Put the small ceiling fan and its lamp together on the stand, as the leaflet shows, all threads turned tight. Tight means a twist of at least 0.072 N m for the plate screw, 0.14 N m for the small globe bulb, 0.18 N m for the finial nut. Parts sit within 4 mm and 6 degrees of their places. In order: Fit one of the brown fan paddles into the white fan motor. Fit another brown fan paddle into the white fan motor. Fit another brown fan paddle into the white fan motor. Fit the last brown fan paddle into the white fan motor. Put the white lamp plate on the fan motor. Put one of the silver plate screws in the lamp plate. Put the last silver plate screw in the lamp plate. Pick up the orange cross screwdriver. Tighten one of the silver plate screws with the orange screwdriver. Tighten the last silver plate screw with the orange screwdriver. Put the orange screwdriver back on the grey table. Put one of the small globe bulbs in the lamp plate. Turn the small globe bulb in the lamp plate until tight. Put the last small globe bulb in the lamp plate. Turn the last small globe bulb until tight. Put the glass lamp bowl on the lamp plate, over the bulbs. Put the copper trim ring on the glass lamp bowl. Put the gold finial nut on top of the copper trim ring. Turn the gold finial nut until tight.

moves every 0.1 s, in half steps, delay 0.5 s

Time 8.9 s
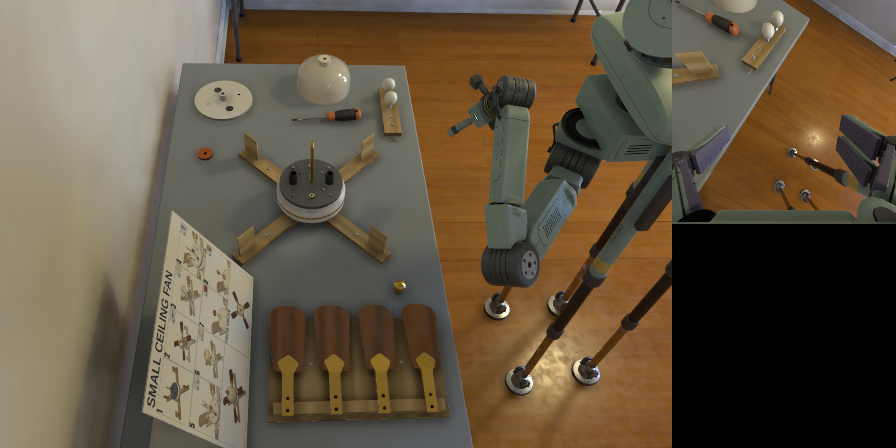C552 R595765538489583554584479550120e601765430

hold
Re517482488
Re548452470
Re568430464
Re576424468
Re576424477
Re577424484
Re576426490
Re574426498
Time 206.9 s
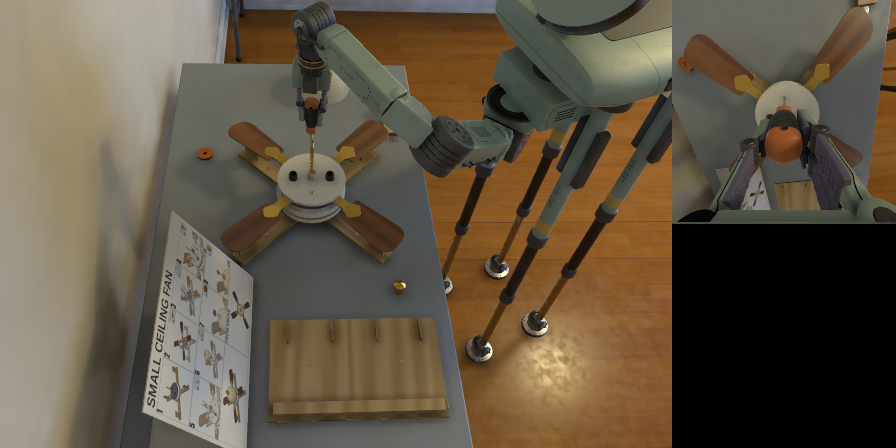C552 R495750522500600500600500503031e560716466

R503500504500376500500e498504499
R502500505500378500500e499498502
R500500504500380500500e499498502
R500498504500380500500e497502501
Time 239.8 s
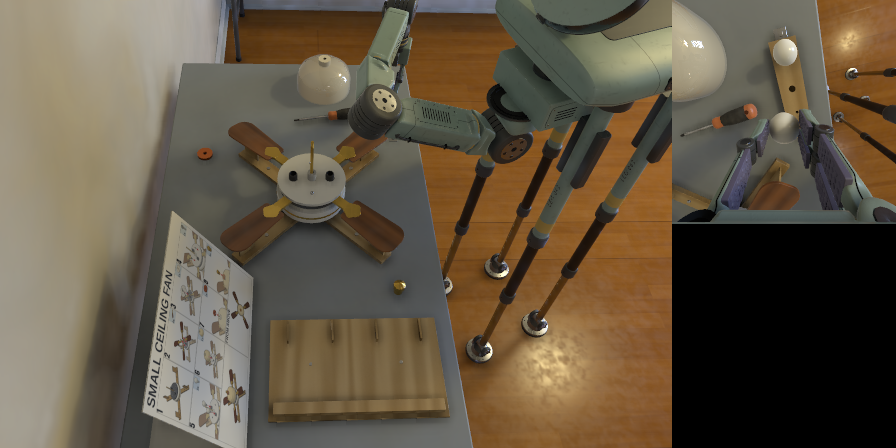C552 R547784593496600505599504488036e530730502

R471478441519430507500e531514444
R471482440520428505500e531520446
R471484437521426503500e542506445
R472484438519428502500e549492450
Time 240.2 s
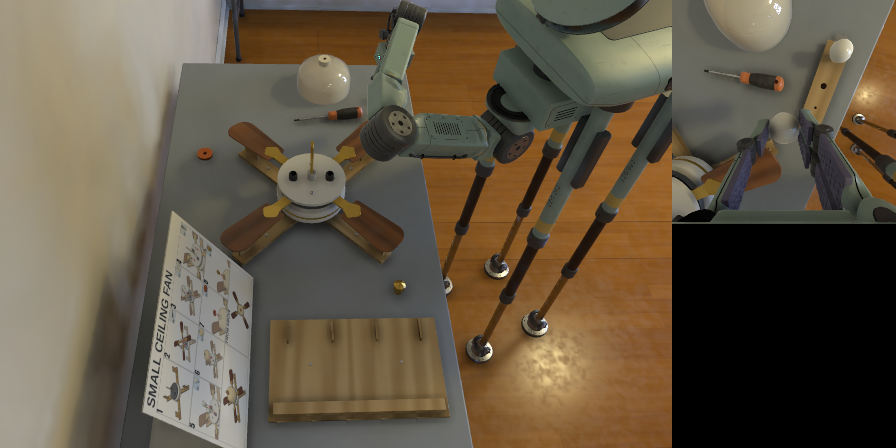C552 R541778582482597513590512541036e537729485

R472486438518428500500
R472490438519428498500
R472490438520428496500
R475490437520428494500
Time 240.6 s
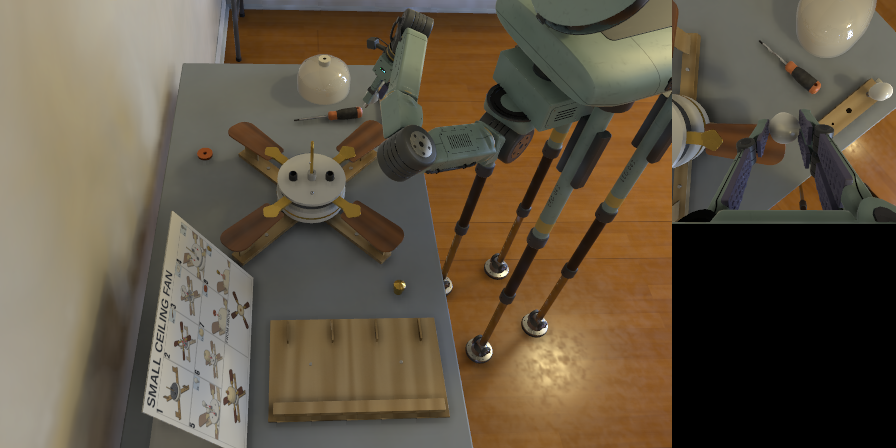C552 R534773569469594514556506583036e546730472

R475492437519428493500e543496470
R473496436518426491500e539496474
R472498438517428488500e538494476
R471500435517428488500e536496480
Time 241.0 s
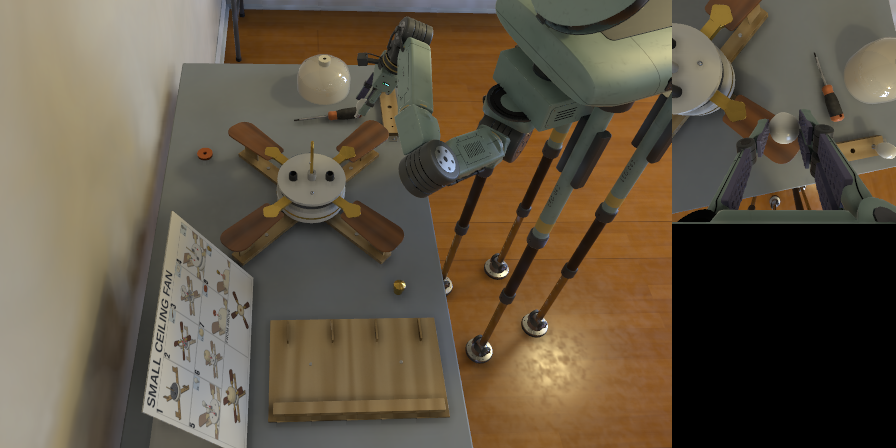C552 R528771555463593509506493600036e556729461

R470502432517428488500
R469504432518428486500
R467506431517428484500
R466510432514430485500
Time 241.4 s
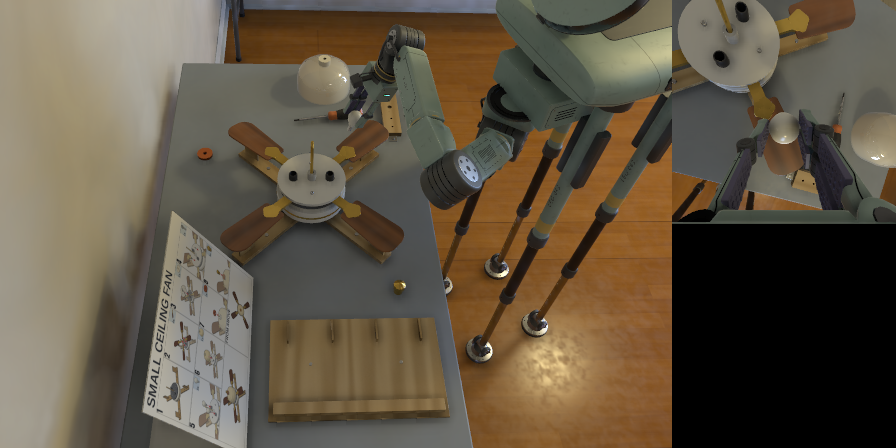C552 R523769542465594503453480586036e566728454

R464512436511434486500
R470510443511444487500e509502495
R478506458507460490500e504504495
R487504476504476495500e501502498
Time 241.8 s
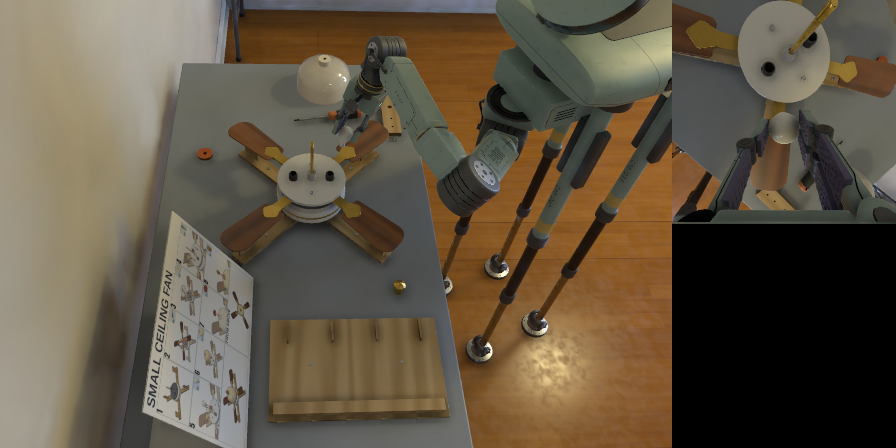C552 R516769528474597499415477547036e574727450

R494502490501488498500
hold
R500500500
hold
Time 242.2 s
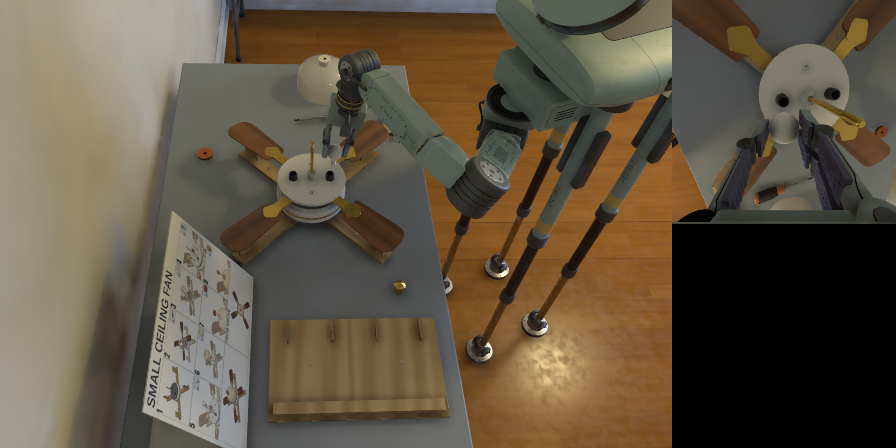C552 R509772514486599499401486501036e577727448

hold
R500502500
R501504498
R501506498
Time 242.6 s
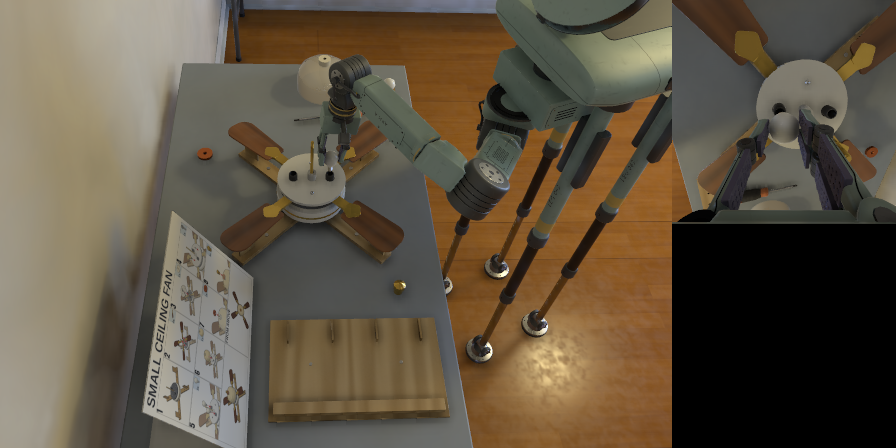C552 R507772511489599500401489489036e577727448

R501508498
R500510500
R500512500
R500510500
R500510500
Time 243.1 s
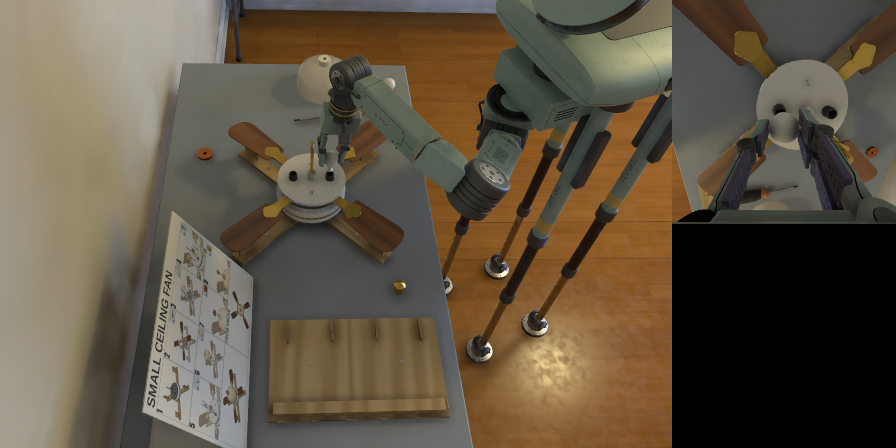C552 R508773511488599500401488489036e577727448

R500510500
R500510500
R502508501
R502506501
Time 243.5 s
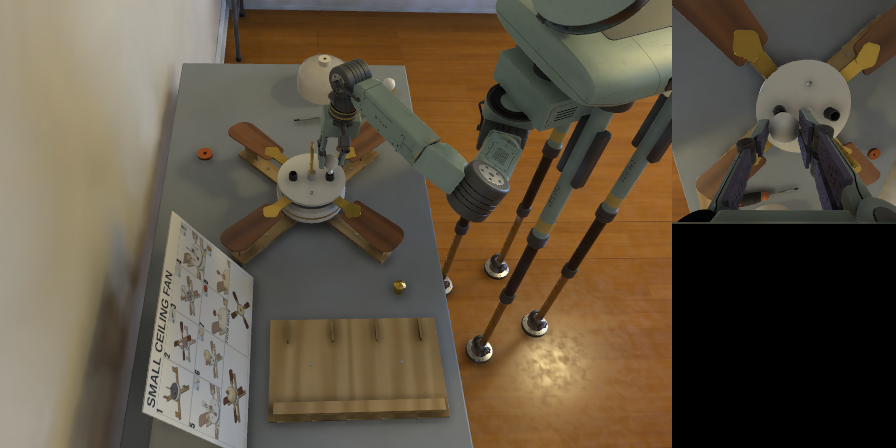C552 R508775511488599499401488489036e577728448

R500500500
hold
hold
hold
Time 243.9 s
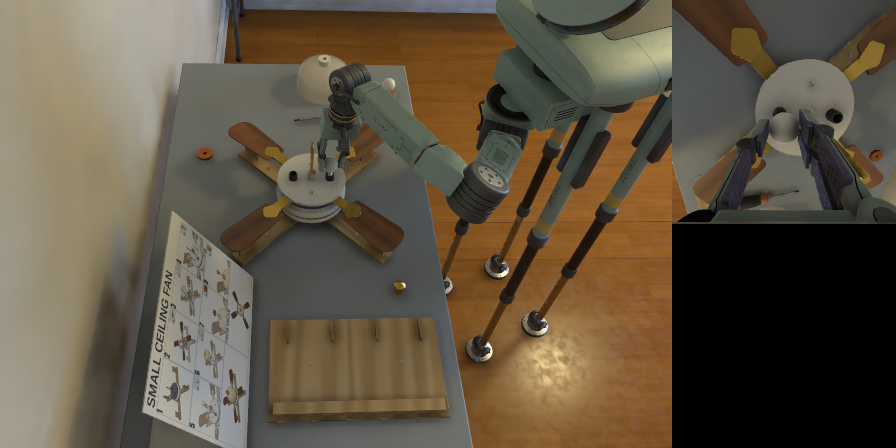C552 R508777511488599500401488489036e577729447

hold
hold
R501500498496528498500
R501500498493560497500
R501500498490588497500
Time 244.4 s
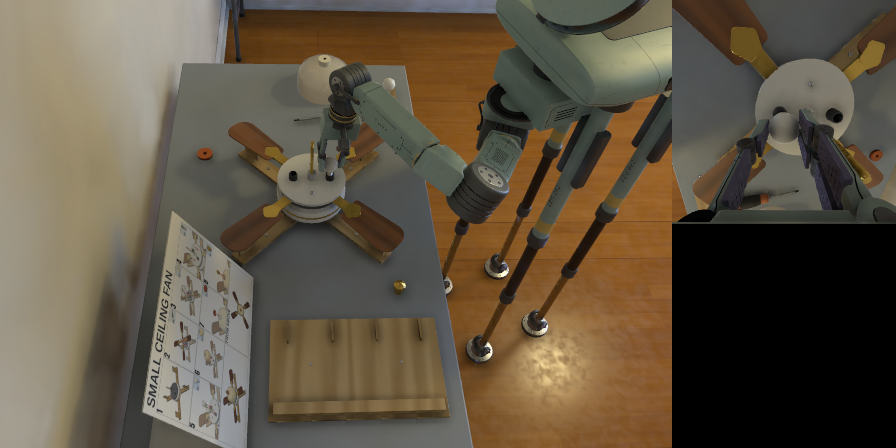C552 R508777511488599500401488489036e577729447

R501500498487606498500
R503500499486616498500e480540495
R503502499486618498500e487530496
R503502499486616498500e498504499
R503502499486618498500
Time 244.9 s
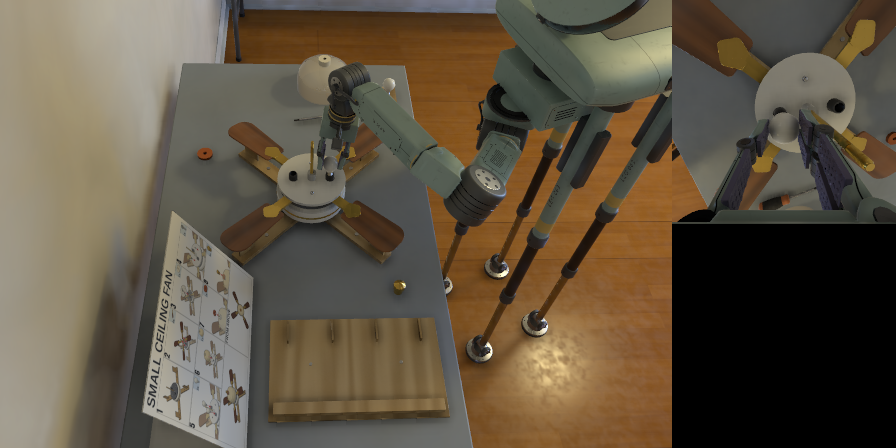C552 R508777511489599500402489518036e576731447

R503502499486618498500e502494501
R501502498486618498500e502494501
R501502498485618499500
R501502498485618499500e502494501
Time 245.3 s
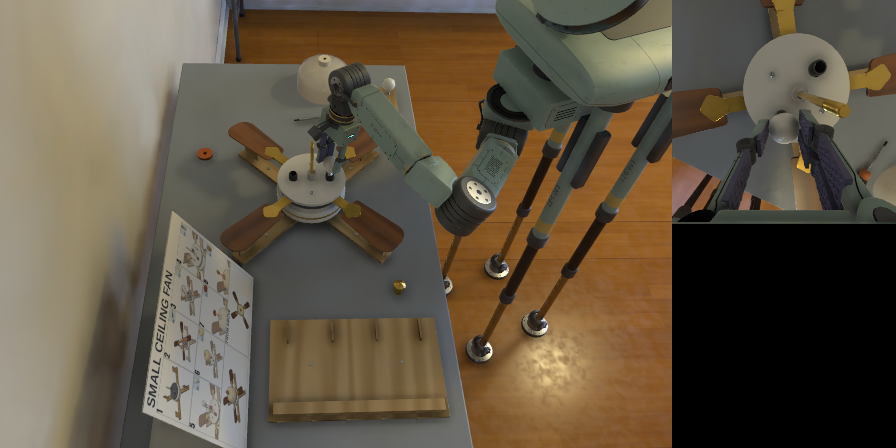C552 R507777511489599500448494585036e573738446

R501502498485616499500
R501500498485616499500e499496502
R501500498486616498500e502494501
R503500499485618499500
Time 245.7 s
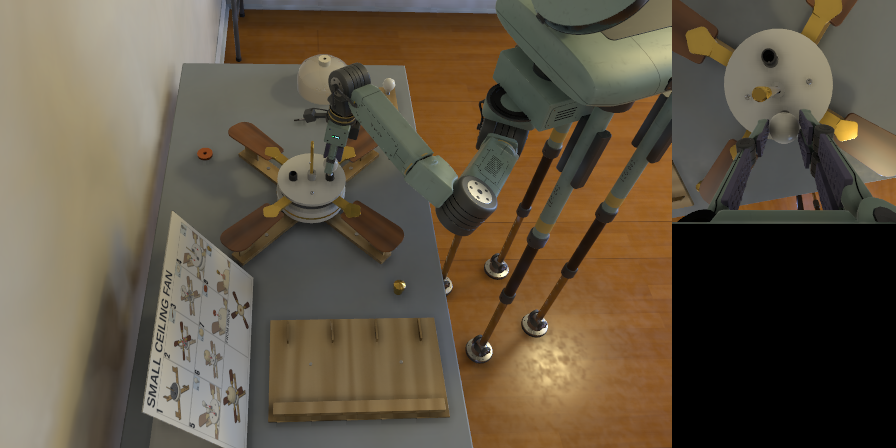C552 R508777511489599500531503595037e574737446

R503500499485616499500e502494501
R503500499487616498500e503496499
R503500499487616498500e500498500
R503500499486618498500e500498500
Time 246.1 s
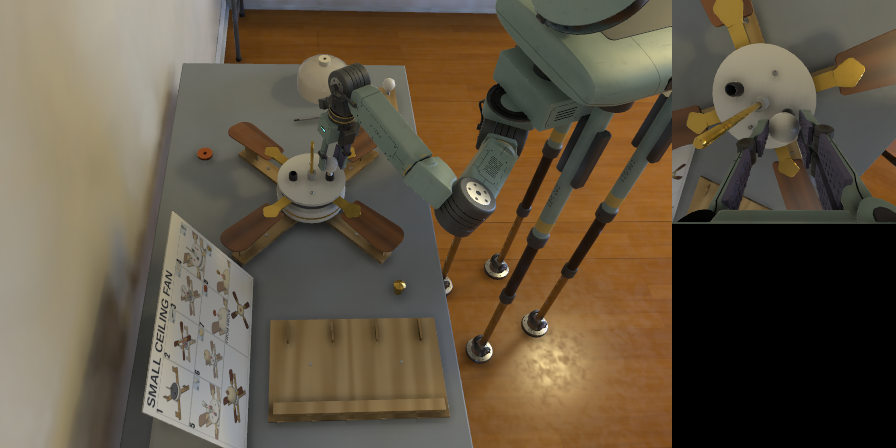C552 R507777511489599500591510539036e573738446

R503500499485618499500
R503500499486618498500e502494501
R503502499486618498500e502494501
R504502497486612498500
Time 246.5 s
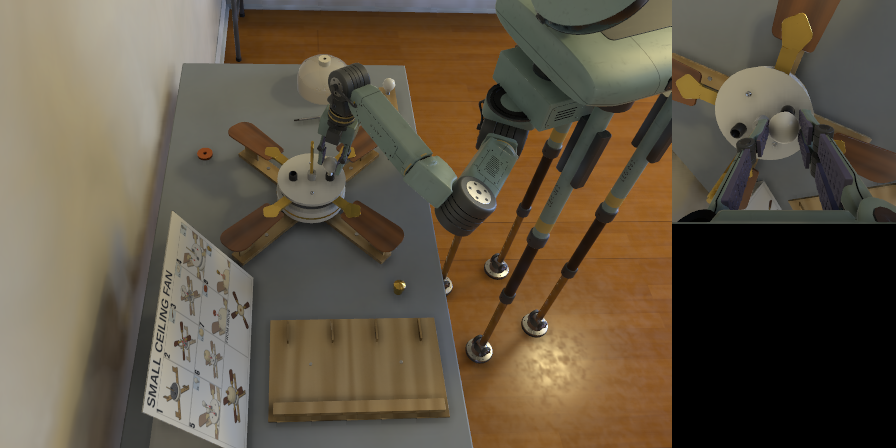C552 R507777511489599500589510456036e573738446

R504502497486600498500
R504502497489576499500
R503500499494544499500
R501500498496516498500
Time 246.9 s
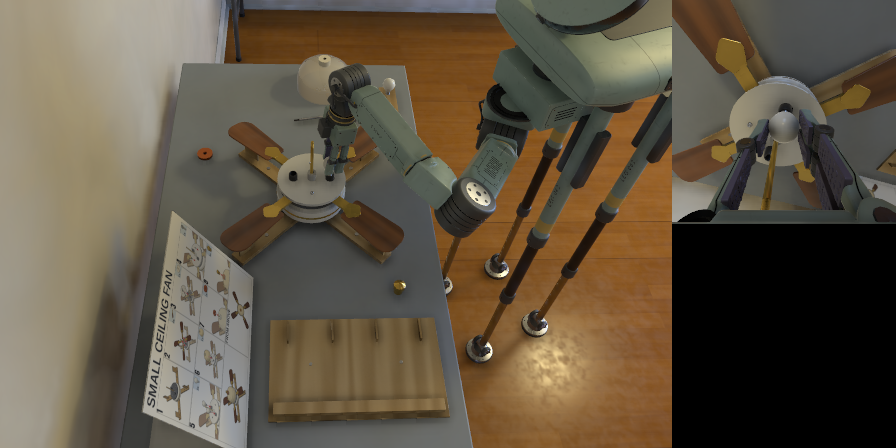C552 R507777511489599500526503403037e573739446

hold
hold
R503500499499484502509
R503500499502464505500
